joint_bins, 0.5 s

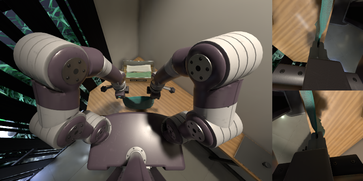R joints -22 -5 31 132 0 22 -67, 268 -107 1058, 1 0 -100, 100 -1 1, 4. L joints -26 -6 33 129 0 24 -66, 268 87 1063, 1 0 -100, -100 2 -1, 4. Torso joints 811. Base. Head 0 63. Camera 3 0 1667, 45 0 -89, 0 -100 0

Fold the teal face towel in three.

138 165 138 103 128 106 118 5 137 166 133 107 129 106 118 0 127 128 128 128 128 128
